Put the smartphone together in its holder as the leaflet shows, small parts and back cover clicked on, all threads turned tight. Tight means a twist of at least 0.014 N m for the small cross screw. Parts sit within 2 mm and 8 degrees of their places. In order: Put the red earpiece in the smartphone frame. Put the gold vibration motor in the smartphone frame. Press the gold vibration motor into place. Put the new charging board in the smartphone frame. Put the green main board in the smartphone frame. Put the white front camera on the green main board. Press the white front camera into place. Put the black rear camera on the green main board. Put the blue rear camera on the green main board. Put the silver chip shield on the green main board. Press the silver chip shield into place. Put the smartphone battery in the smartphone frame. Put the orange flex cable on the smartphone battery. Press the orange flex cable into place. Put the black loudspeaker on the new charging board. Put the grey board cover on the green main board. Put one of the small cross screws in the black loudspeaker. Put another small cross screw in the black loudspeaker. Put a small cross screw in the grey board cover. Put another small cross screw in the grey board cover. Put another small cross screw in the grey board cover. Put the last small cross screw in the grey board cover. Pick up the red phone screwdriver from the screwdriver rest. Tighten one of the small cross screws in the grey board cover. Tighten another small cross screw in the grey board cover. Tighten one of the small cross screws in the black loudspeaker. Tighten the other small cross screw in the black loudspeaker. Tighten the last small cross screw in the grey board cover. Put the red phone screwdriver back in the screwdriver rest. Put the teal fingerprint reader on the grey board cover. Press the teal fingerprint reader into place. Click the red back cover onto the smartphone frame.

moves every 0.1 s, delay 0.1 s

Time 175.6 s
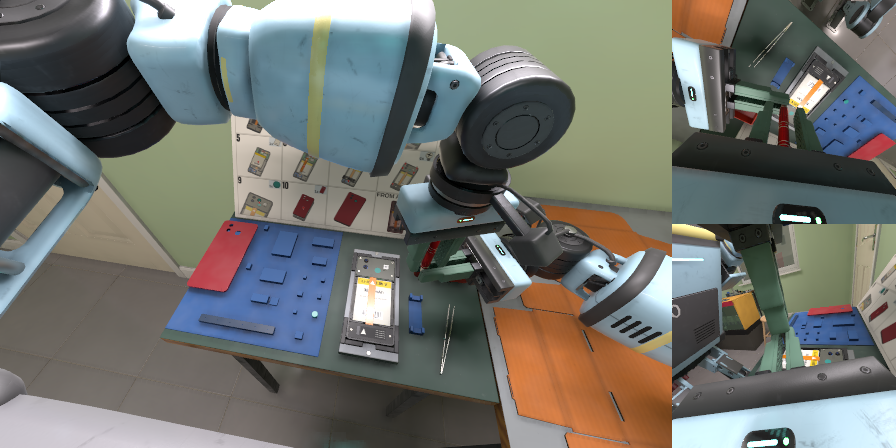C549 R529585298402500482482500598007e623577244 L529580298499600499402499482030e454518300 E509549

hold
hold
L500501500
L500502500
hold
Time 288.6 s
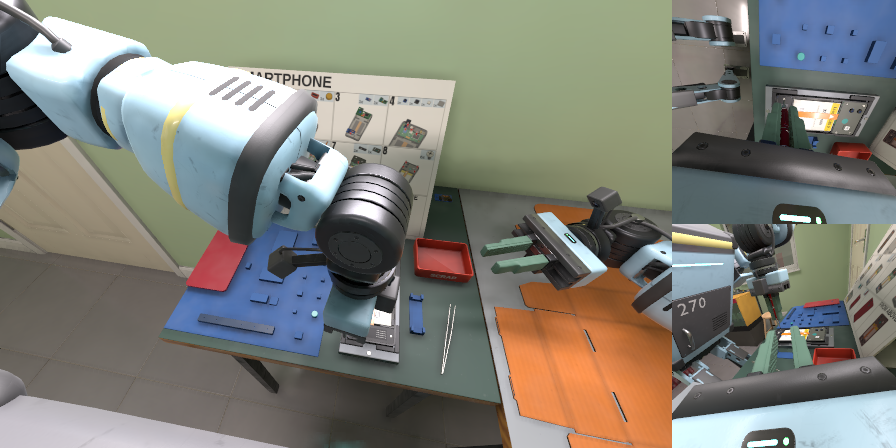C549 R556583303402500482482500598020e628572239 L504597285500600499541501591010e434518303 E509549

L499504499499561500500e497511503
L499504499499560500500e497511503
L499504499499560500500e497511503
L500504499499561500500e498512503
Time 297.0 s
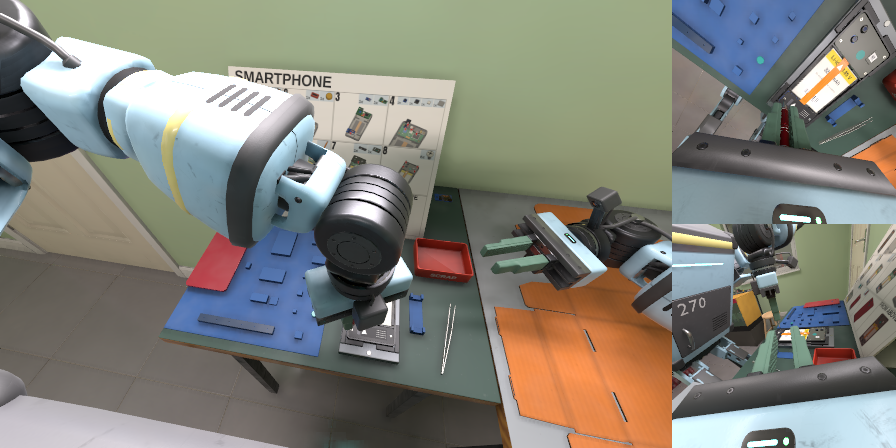C549 R556583303402500482482500598020e628572239 L504597285500600499599501517010e433522304 E509549

L500504500500555500500e499508502
L500504500500555499500e497508502
L500504500500555499500e497509502
L500504501500555500500e497507502
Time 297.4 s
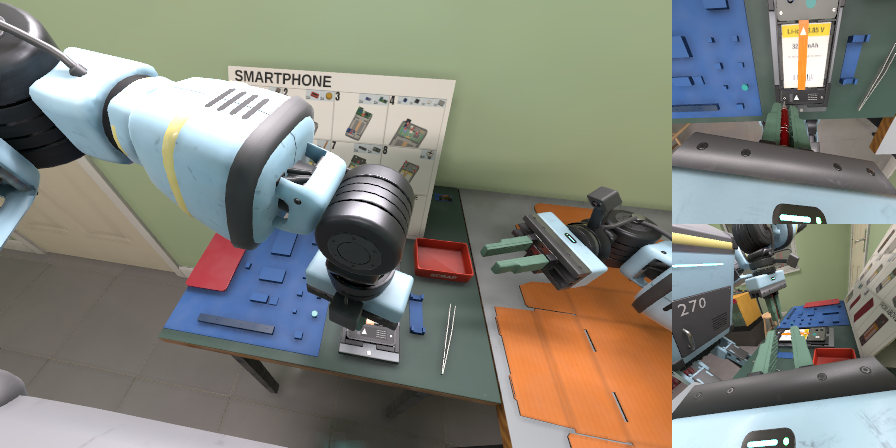C549 R556583303402500482482500598020e628572239 L504597285500600499580500441010e432525305 E509549

L500504501500555500500e500506501
L500504500499555500500e498509502
L500504500499552500500e497508502
L500504500500533500500e500505501
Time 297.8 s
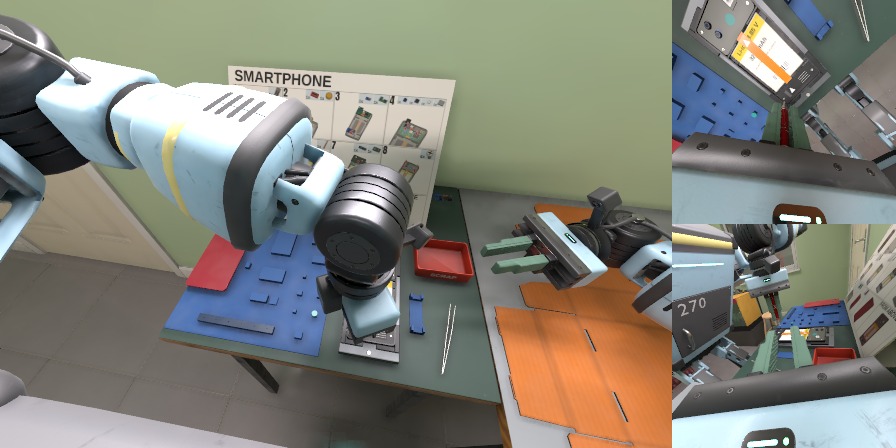C549 R556583303402500482482500598020e628572239 L504597285500600499522499402010e432526305 E509549

L500504500500512500500
hold
hold
L500499500
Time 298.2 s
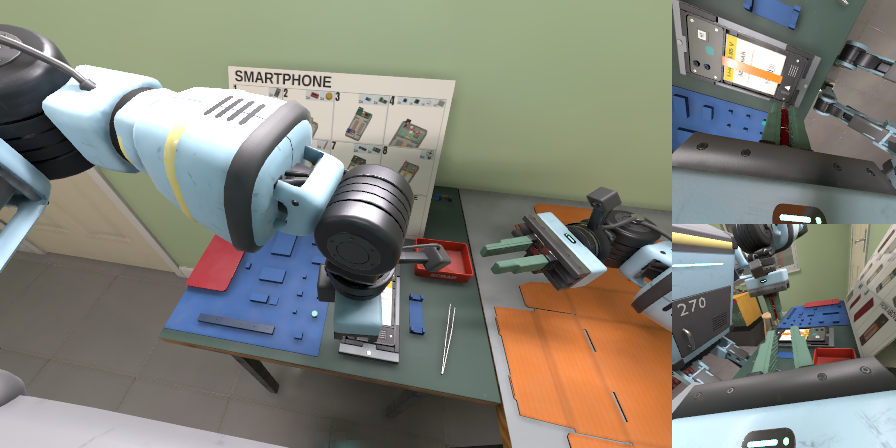C549 R556583303402500482482500598020e628572239 L504597285500600499493499400010e432527305 E509549

L501495500500497500500
L503493500500481500500
L504495499500462500500e503493499
L505497499500451500500e506490498
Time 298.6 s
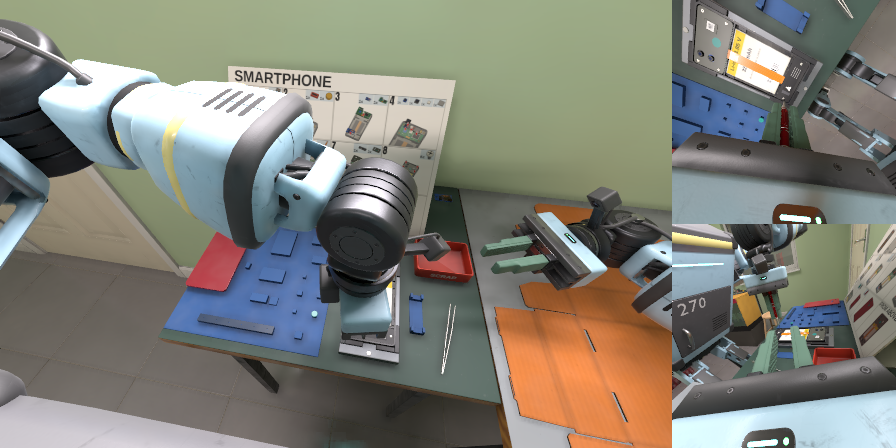C549 R556583303402500482482500598020e628572239 L505595285500600499513499401010e432527305 E509549

L505498499500447500500e506491498
L505499499500445500500e506492498
L506500499500444500500e507492498
L506500499500444500500e507492498
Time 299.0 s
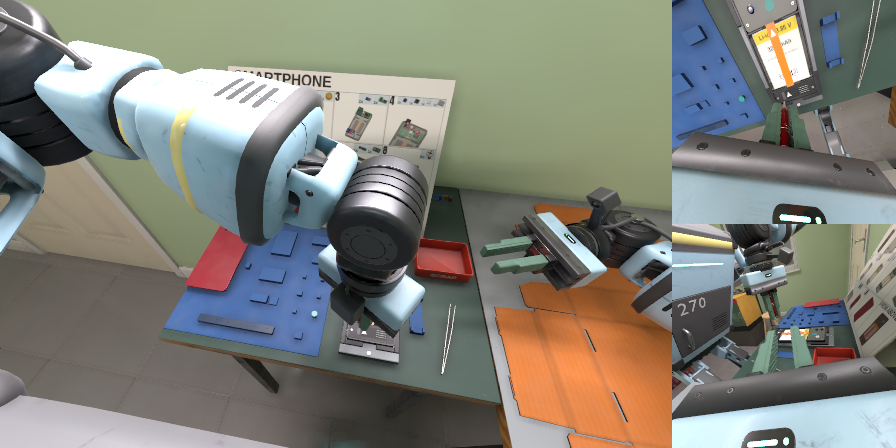C549 R556583303402500482482500598020e628572239 L507594284500600499586500449010e435522304 E509549

L506500499500444500500e507493498
L506500499500444500500e508491497
L506500499500444500500e508491497
L506499499500444500500e509490496
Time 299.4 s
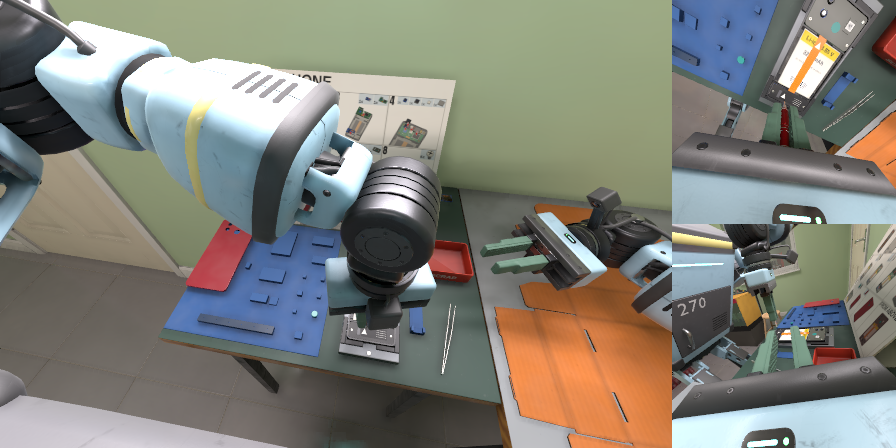C549 R556583303402500482482500598020e628572239 L510594284500600499598500520010e438519303 E509549

L506500499500445500500e509490496
L506500499500445500500e508490496
L506499499500444500500e509488495
L506500499500444500500e510487494
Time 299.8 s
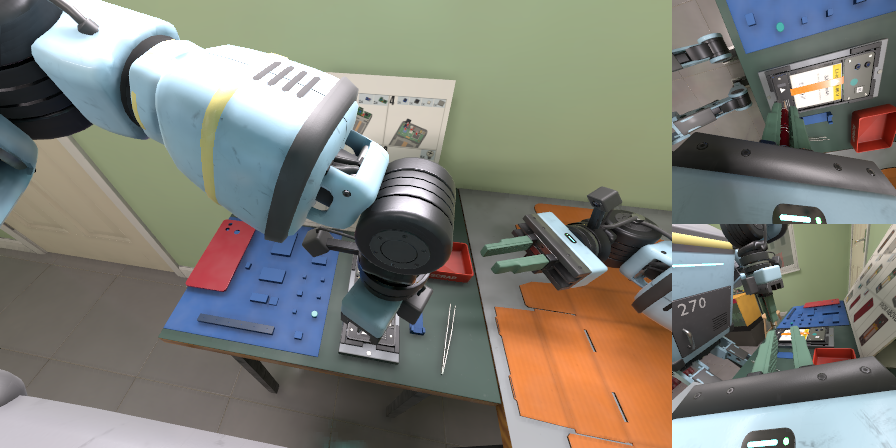C549 R556583303402500482482500598020e628572239 L512594283500600499541501591010e442514301 E509549

L507500499500444500500e510488494
L506500500500444500500e509489494
L506499500500445499500e508487493
L505500499500444499500e509486492
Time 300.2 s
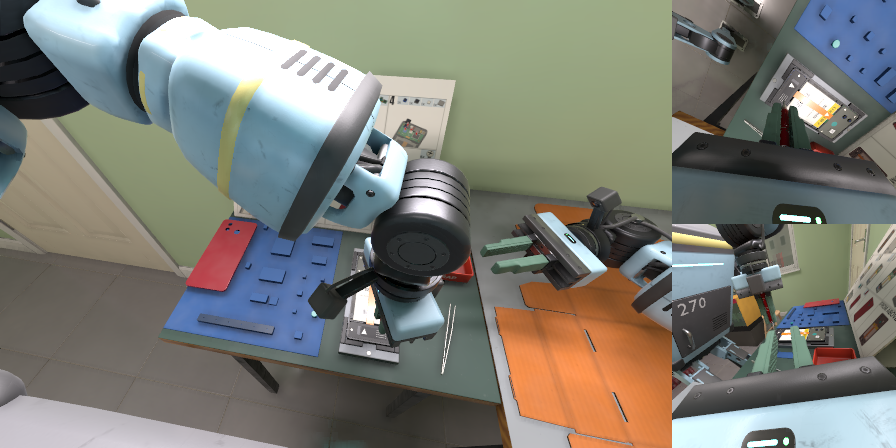C549 R556583303402500482482500598020e628572239 L515594283500600499470501595010e446509299 E509549

L506500499500444500500e511486491
L506500500499445500500e512486490
L506500500500445500500e510488491
L505501499500446500500e503504502
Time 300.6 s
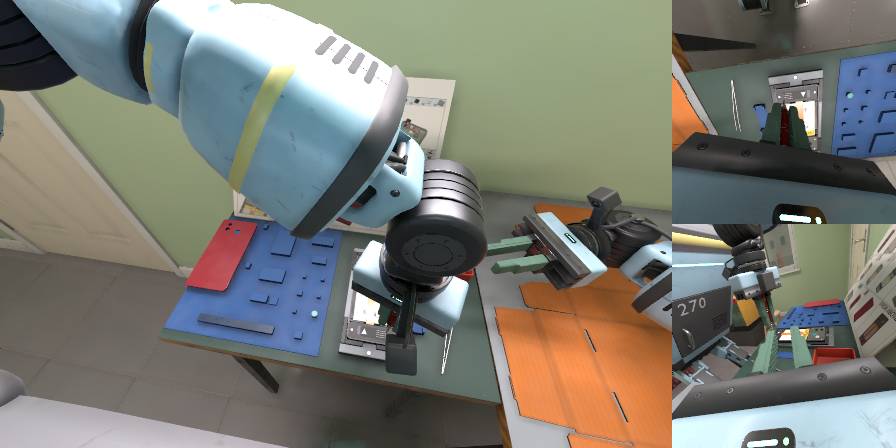C549 R556583303402500482482500598020e628572239 L517594283500600499409500541010e450503295 E509549

L504502499500452500500e500511506
L503502500500471499500
L501501500500490500500
hold
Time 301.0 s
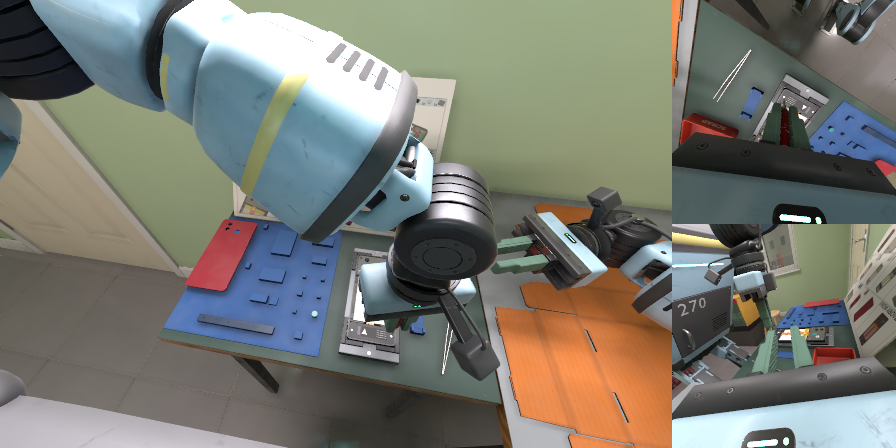C549 R556583303402500482482500598020e628572239 L519595282500600499401500487010e452505295 E509549

L500500500500500500500
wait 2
L500504499
L500508499500504500500
L500506499500525500500
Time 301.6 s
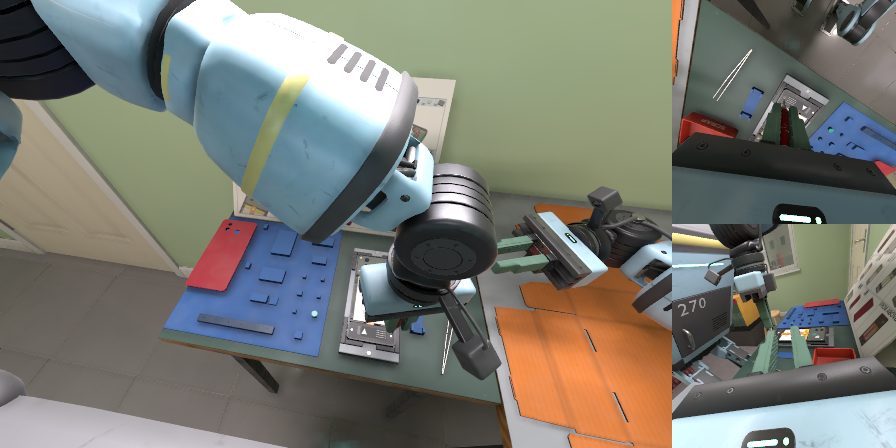C549 R556583303402500482482500598020e628572239 L519596282500600499401500486010e452505295 E509549

L500503500499547500500e496515508
L500503500499558500500
L500503499500560500500e497517508
L500503499500560500500
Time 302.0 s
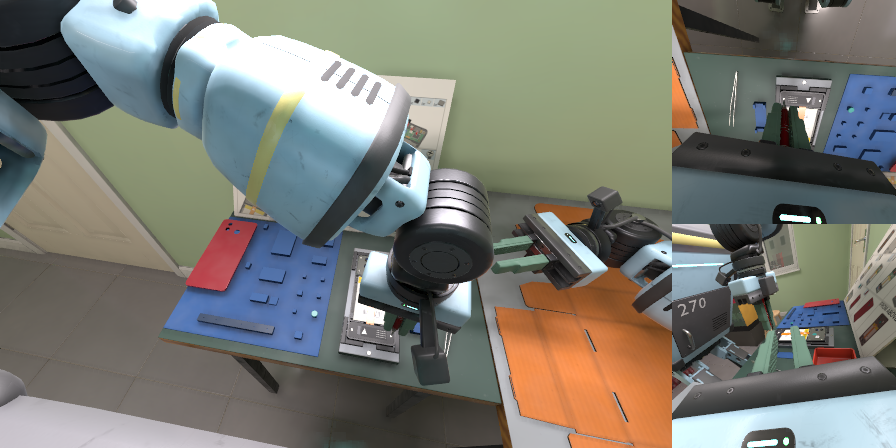C549 R556583303402500482482500598020e628572239 L519596282500600499410500543010e451510298 E509549

L500503499499560500500e497514506
L500503499499560500500
L500504499499561500500
L500504498499561500500e497514505
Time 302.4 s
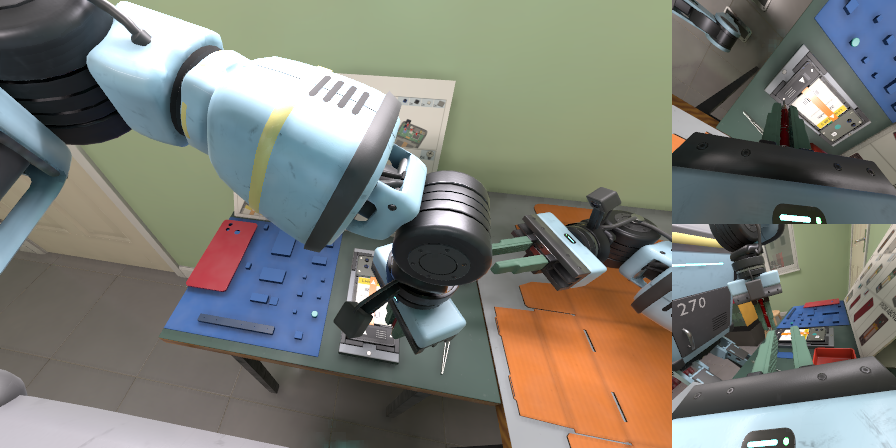C549 R556584303402500482482500598020e628572239 L519597282500600499477501597010e449516301 E509549

L500504499499560500500e497511504
L499504498499560500500e497512504
L499504498499561500500e497513504
L499504499499561500500e499512503
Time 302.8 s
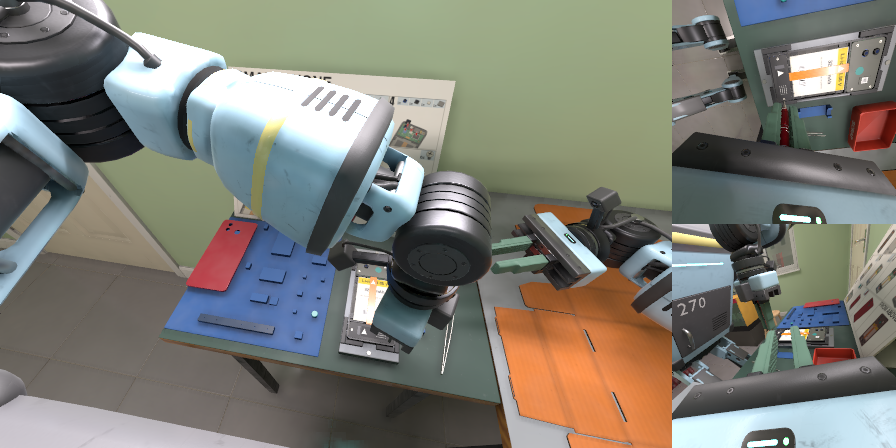C549 R556584303402500482482500598020e628572239 L519597282500600499561501579010e448521302 E509549

L499504499499561500500e498511503
L499504499499561500500e499513503
L499504499499560500500e498512503
L499504499499559500500e500511502
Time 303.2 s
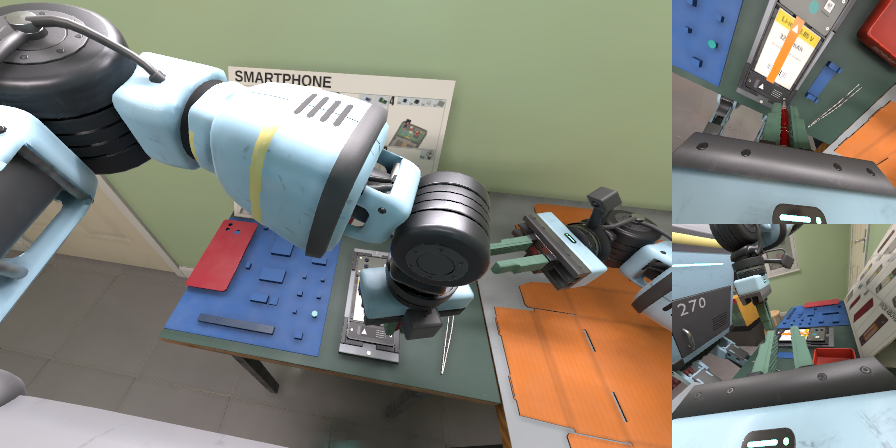C549 R556583303402500482482500598020e628572239 L519597282500600499600500501010e447525304 E509549

L499504499499559500500e499510502
L499504499499558500500e499510502
L499504499499558500500e499508501
L499504499499558500500
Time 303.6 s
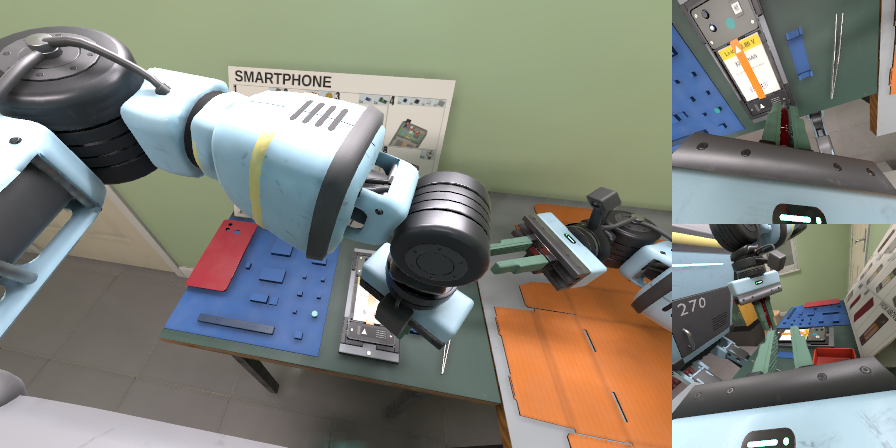C549 R556583303402500482482500598020e628572239 L519596282500600499557500418010e447528304 E509549

L500504499499557500500
L500501499499540500500
L500498499499517500500
Re500501500 L500497499499488500500e500495499
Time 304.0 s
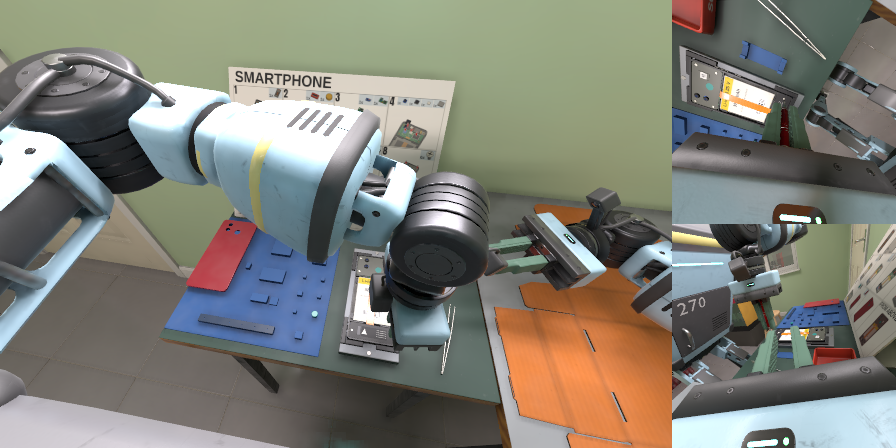C549 R556584303402500482482500598020e628572239 L519597282500600499493499400010e446531305 E509549

L500497500500461500500
L500499500500447501500e501491498
L499500500500444501500
L500499500500443500500
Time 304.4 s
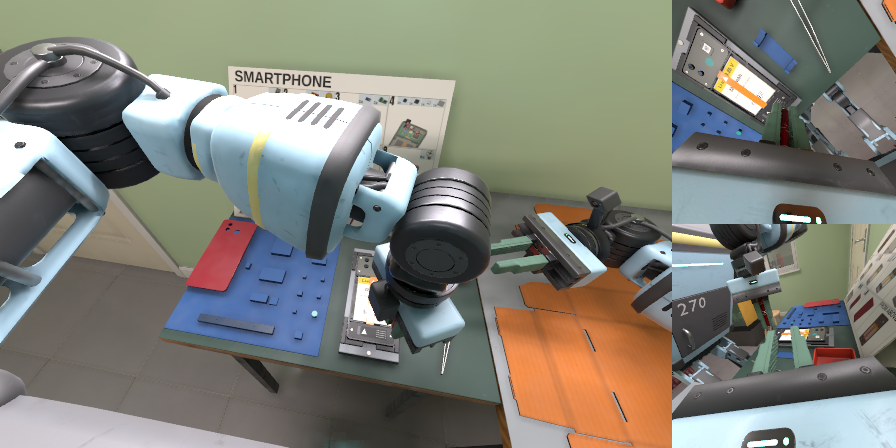C549 R556583303402500482482500598020e628572239 L519596282500600498540499408010e446529304 E509549

L500499500500441500500e502493498
L500499500500440500500
L500500499500440501500e504490497
L501500500500440501500
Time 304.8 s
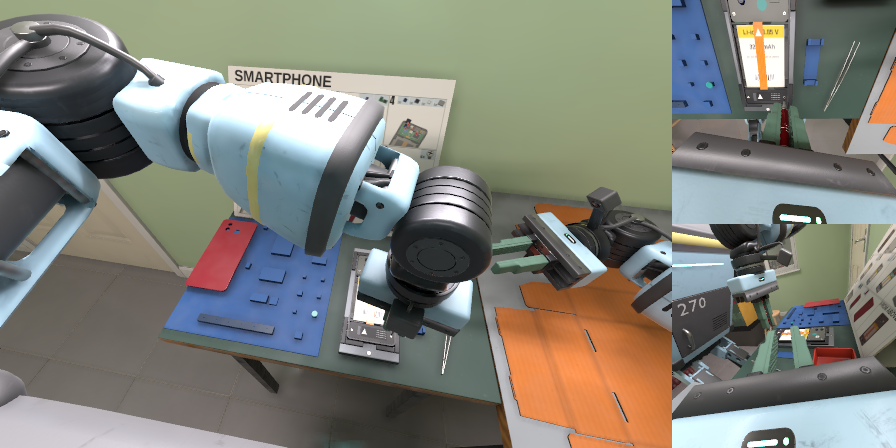C549 R556583303402500482482500598020e628572239 L519595282500600498596500472010e447526304 E509549

L501500500500440500500e502489497
L500500500500441500500
L500499500500441500500e503488496
L500500500500440500500
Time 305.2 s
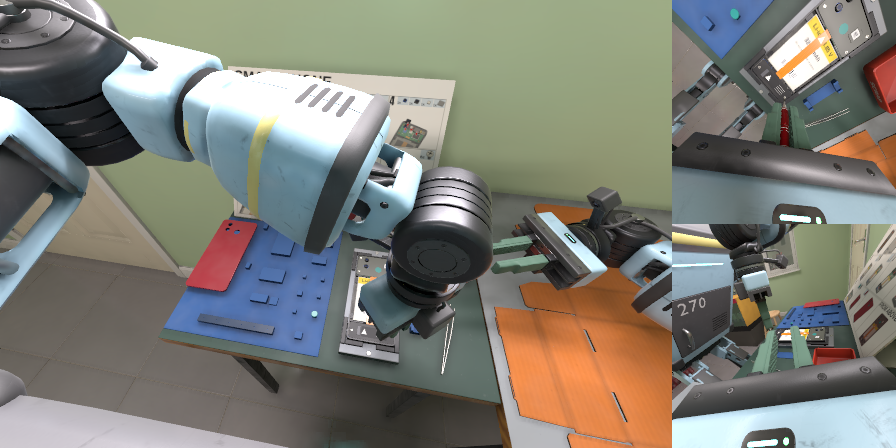C549 R556583303402500482482500598020e628572239 L519596282500600498582501557010e447521303 E509549

L500499500500440501500e503489496
L500499501500441501500e504487495
L501499501500440500500
L501500500500440500500e503485494
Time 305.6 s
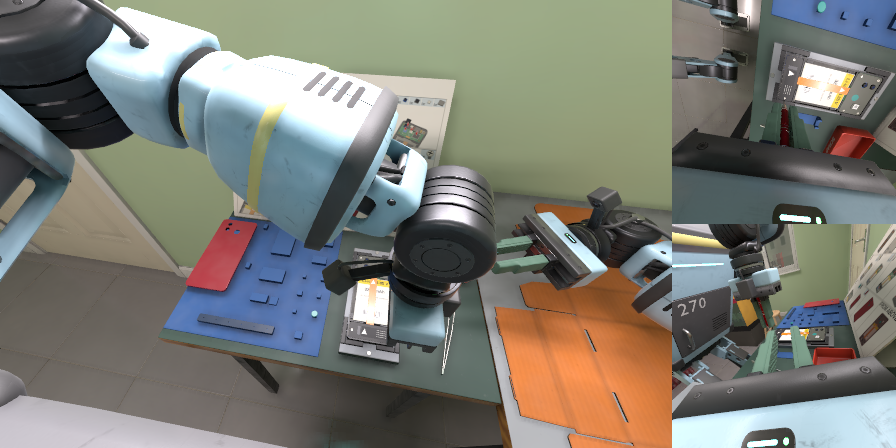C549 R556583303402500482482500598020e628572239 L519595282499600499506501600010e449516301 E509549

L500500500500440500500
L500499501500440500500e504485493
L499500501500440500500
L499500501500441500500e505484491
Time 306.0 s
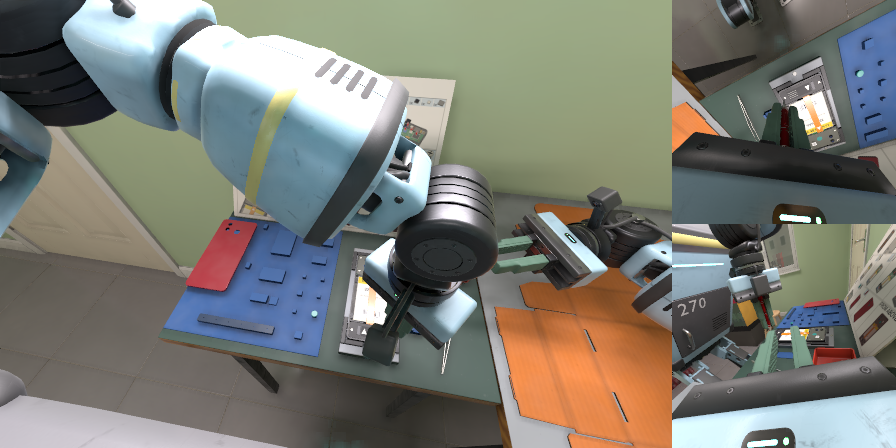C549 R556583303402500482482500598020e628572239 L519595282500600498426501567010e451510298 E509549

L500499500500441500500
L500499500500454500500
L500500500500477500500
hold
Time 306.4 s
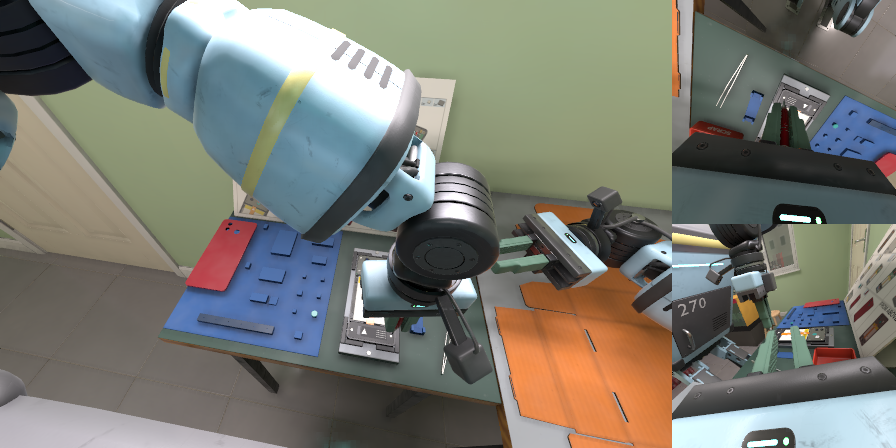C549 R556583303402500482482500598020e628572239 L519595282500600499400499491010e452504294 E509549

hold
L500504500
L500508500500504500500e499510506
L500507500500525500500e495519511
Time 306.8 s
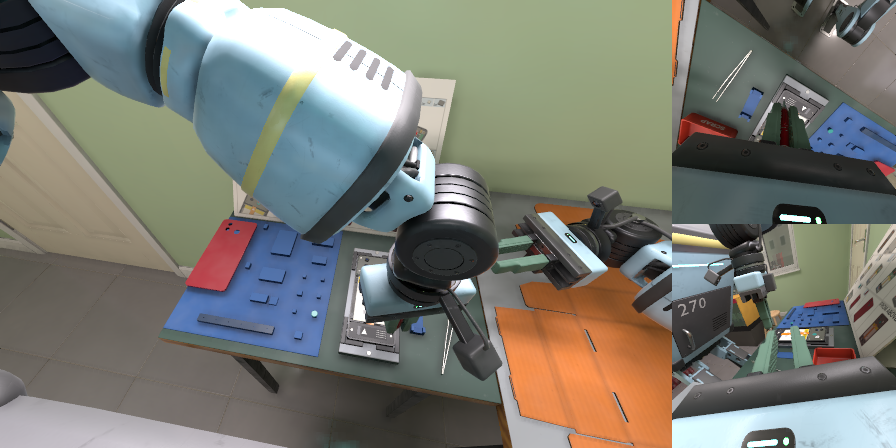C549 R556583303402500482482500598020e628572239 L519596282500600499401500486010e453504294 E509549

L500503500500547500500e494520511
L500503500500558500500
L500503499500560500500e495517508
L500504499499561500500
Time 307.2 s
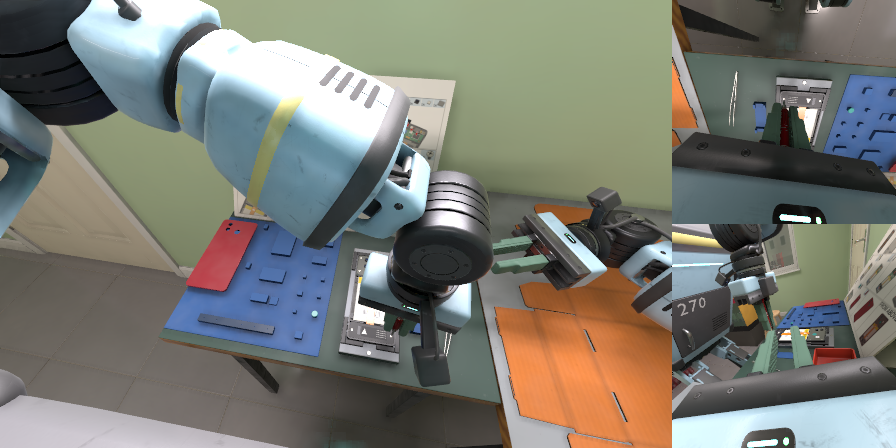C549 R556583303402500482482500598020e628572239 L519597282500600499410500543010e451511299 E509549

L500504499499561500500e497515506
L500504499499561500500e497512505
L500504499500560500500e497513505
L500504499500560500500e497514505
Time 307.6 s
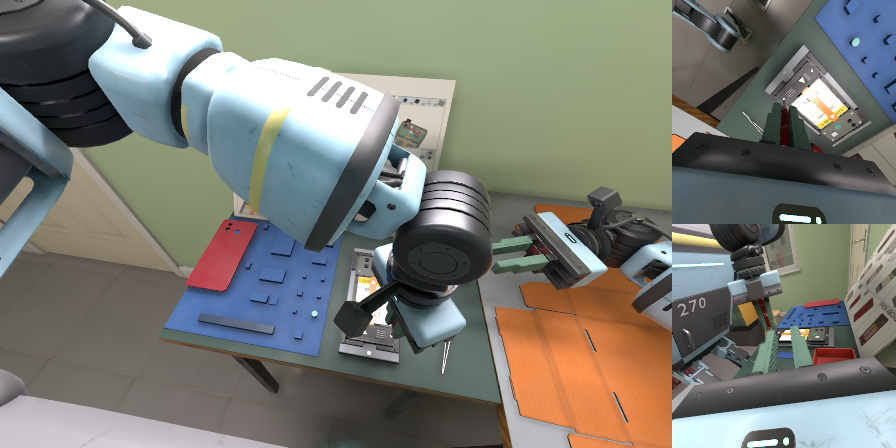C549 R556583303402500482482500598020e628572239 L519597282500600499477501597010e449517301 E509549

L500504498499561500500e499514504
L500504498499561500500e497512504
L499504499499561500500e497513504
L499504499499561500500e499512503
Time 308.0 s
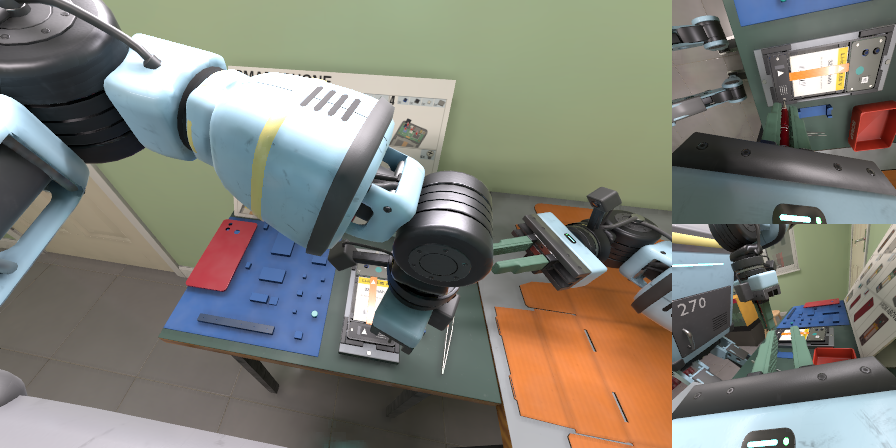C549 R556583303402500482482500598020e628572239 L519597282500600499562501579010e448521302 E509549

L499504499499561500500e498512503
L499504499499560500500e497511503
L499504499499560500500e500511502
L499504499499560500500e499509502
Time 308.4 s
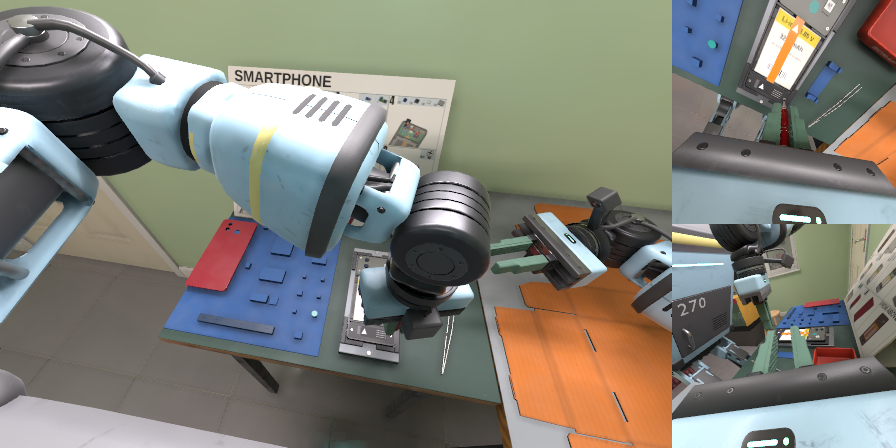C549 R556583303402500482482500598020e628572239 L519597282500600499600500501010e447525304 E509549

L499504499499559500500
L499504499499558500500
L500504499499558500500e499510502
L500504499499558500500e500507501
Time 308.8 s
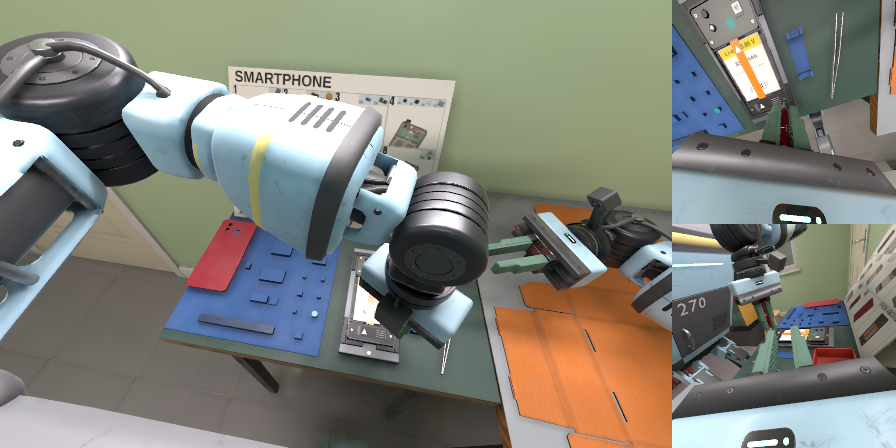C549 R556583303402500482482500598020e628572239 L519597283500600499565499424010e446529304 E509549

L500504499500557500500e500507501
L500501499499540500500e499506501
L500498499499517500500
L500497499500488500500
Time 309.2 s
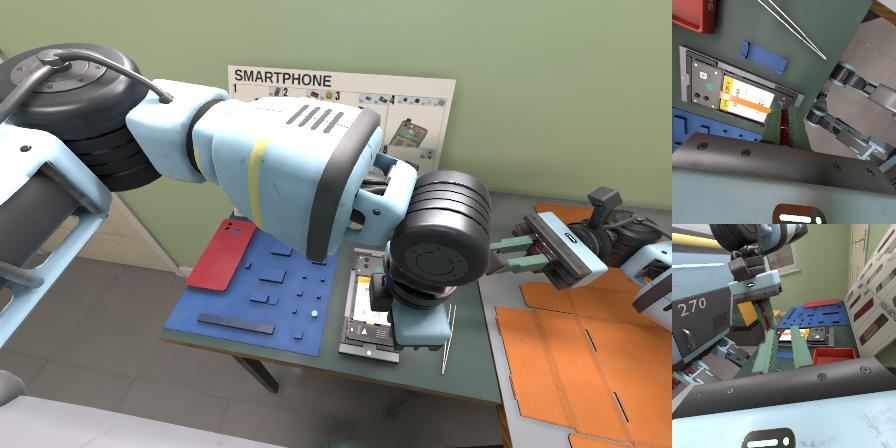C549 R556583303402500482482500598020e628572239 L519597282500600499493499400010e446531305 E509549

L499498499500461500500e501493499
L500499500500447500500
L500499500500444500500e502492498
L500499500500443501500
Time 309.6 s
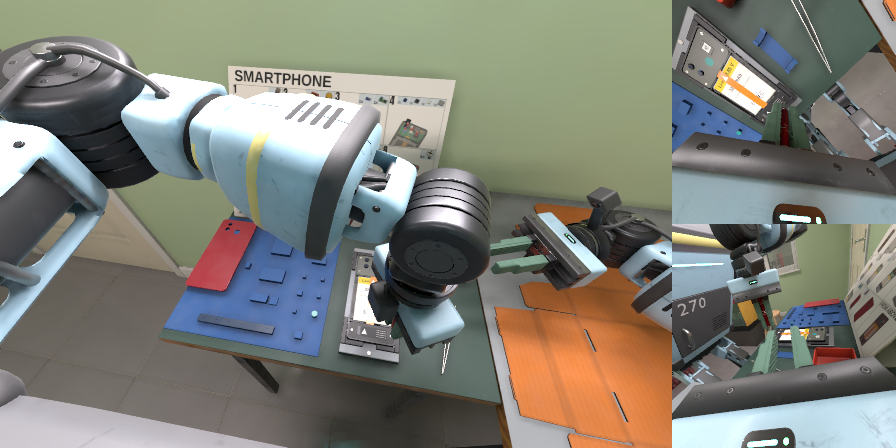C549 R556583303402500482482500598020e628572239 L519596282500600499540499408010e446529304 E509549

L500499500500441501500e502491498
L501500500500440500500
L500500499500440500500e500490498
L500500499500440500500
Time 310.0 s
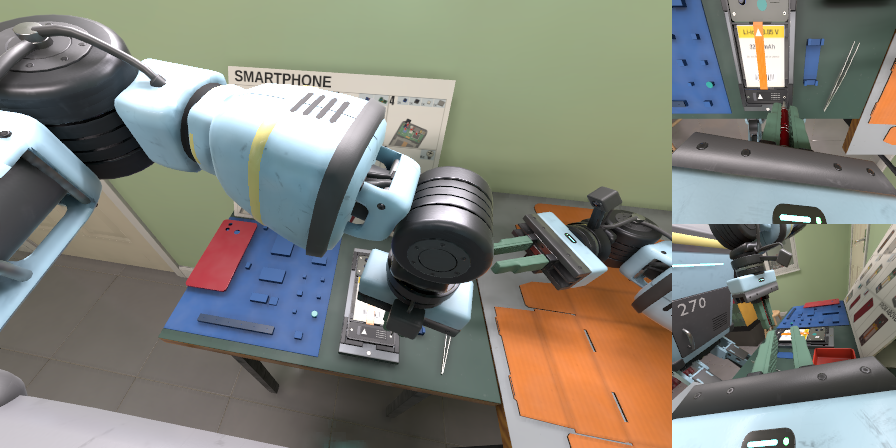C549 R556583303402500482482500598020e628572239 L519596282500600499598500483010e447525304 E509549

L501499500500440500500e502489497
L500500500500440500500
L500499501500441501500e502490497
L500500500500441501500
